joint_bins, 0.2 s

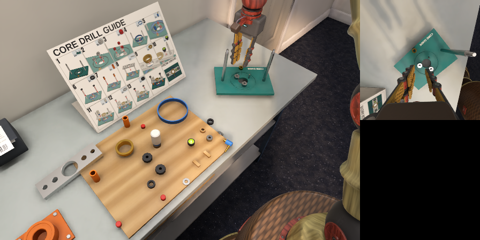R joints 36 31 11 83 0 55 49, 566 -388 109, 0 0 -100, -100 -9 0, 30. Torso joints 128. Camera 170 294 700, 46 -42 -78, -69 -72 -1

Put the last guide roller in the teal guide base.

127 121 122 125 127 144 128 72 128
